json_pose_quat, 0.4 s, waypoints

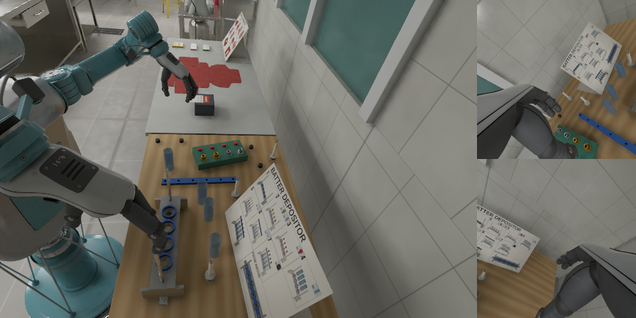R 553 -250 542, 0 0 -100, 100 0 0, 96, tips 15 -12 123, 21 106 124, 4 106 125. L 431 337 392, 0 1 -100, -100 6 0, 62, tips 15 -8 124, 24 -83 126, 6 -86 125. Base. Camera 707 -406 856, -4 73 -69, 98 16 11
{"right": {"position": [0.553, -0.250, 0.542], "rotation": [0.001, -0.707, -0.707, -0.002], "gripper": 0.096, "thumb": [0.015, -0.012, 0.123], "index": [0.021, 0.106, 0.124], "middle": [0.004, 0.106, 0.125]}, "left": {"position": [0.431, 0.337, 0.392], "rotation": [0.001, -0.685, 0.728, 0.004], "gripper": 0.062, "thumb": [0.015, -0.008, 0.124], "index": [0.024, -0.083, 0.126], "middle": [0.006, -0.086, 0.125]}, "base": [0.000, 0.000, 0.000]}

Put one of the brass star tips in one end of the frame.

{"right": {"position": [0.553, -0.250, 0.543]}, "left": {"position": [0.458, 0.360, 0.299], "rotation": [0.001, -0.655, 0.755, -0.002], "gripper": 0.035, "thumb": [0.015, -0.023, 0.124], "index": [0.024, -0.070, 0.126], "middle": [0.006, -0.074, 0.125]}}
